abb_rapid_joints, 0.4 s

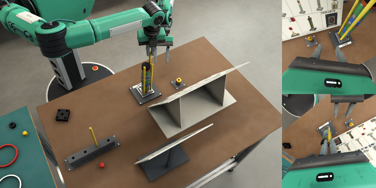R joints 108 7 -101 82 -71 84 -69, 588 65 260, -1 -1 -100, 64 77 -1, 9. L joints 89 58 -108 118 62 -29 -156, 583 167 117, 46 -54 -70, -76 -65 0, 48. Torso joints 606. Camera 1061 -548 1080, -36 42 -83, 76 65 0
T_ROB_R: MoveAbsJ [107.8,7.0,-101.5,81.6,-71.0,84.2,-68.5], vmax, fine, tool0;
T_ROB_R: g_MoveTo 8.5;
T_ROB_L: MoveAbsJ [88.8,58.2,-108.4,118.3,62.0,-29.4,-155.8], vmax, fine, tool0;
T_ROB_L: g_MoveTo 47.6;
Set_torso [605.6];

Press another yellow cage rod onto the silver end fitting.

T_ROB_R: MoveAbsJ [107.8,7.3,-101.5,81.8,-71.0,84.2,-68.5], vmax, fine, tool0;
T_ROB_R: g_MoveTo 0.1;
T_ROB_L: MoveAbsJ [88.6,58.1,-108.2,118.4,61.5,-29.7,-155.2], vmax, fine, tool0;
